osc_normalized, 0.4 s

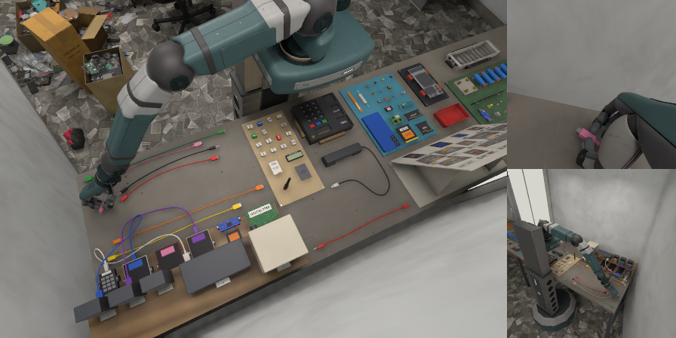R 133 -720 801, 33 -13 -94, -37 -93 0, 1, tips 19 34 106, 18 57 108, 6 44 66. Base. Camera 520 -355 1690, -33 18 -93, 40 92 3

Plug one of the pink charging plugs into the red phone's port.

[0.109, 0.257, 0.382, -0.018, 0.008, 0.052, 1.00, -0.007, -0.030, 0.030, -0.007, 0.022, 0.032, 0.000, 0.002, -0.017, 0.000, 0.000, 0.000]
